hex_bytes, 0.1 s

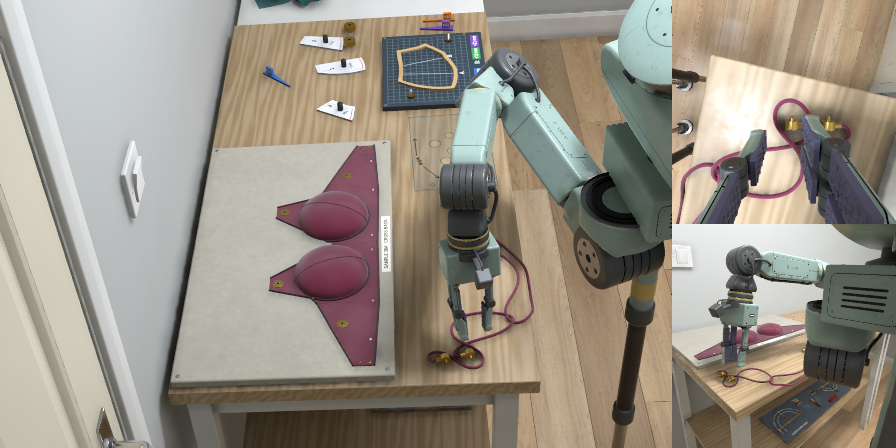R 118 1294 1252, 4 98 -18, -98 0 -20, 30. Base. Camera 1366, -5 65 76, 100 8 0

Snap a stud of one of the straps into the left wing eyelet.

84479185D80284F800D3B800800800
